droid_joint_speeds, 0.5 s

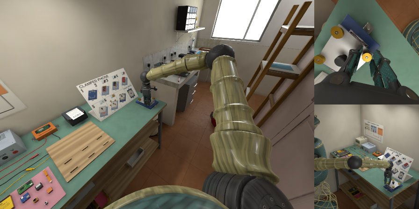R joints 118 43 41 89 113 64 160, 822 -367 57, 0 0 -100, -77 64 0, 31. Torso joints 595. Base. Camera 124 -45 635, 67 -40 -62, -51 -86 0

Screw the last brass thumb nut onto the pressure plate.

[-0.10, 0.07, 0.18, 0.00, -0.12, 0.10, -1.78, 0.72, 0.000, 0.000, 0.000, 0.000]
